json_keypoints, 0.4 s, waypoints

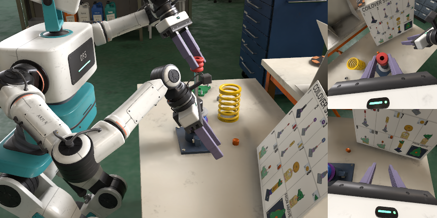R 582 -168 122, 54 8 -84, 13 -99 -1, 48. L 508 55 294, 55 -23 -80, -38 -93 0, 41. Base. Camera 574 -985 670, -15 87 -46, 99 16 -2
{"right": {"points": [517.4, -178.0, 223.2, 577.4, -135.0, 122.8, 586.4, -202.0, 122.2]}, "left": {"points": [441.1, 81.8, 390.0, 496.3, 26.6, 293.9, 519.1, 82.8, 293.9]}, "base": [0.0, 0.0, 0.000]}

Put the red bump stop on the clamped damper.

{"right": {"points": [517.2, -178.0, 222.9, 577.3, -134.8, 122.5, 586.8, -201.8, 122.3]}, "left": {"points": [441.2, 81.9, 330.0, 498.1, 31.1, 233.9, 517.3, 78.3, 233.8]}, "base": [-0.4, 0.0, 0.000]}
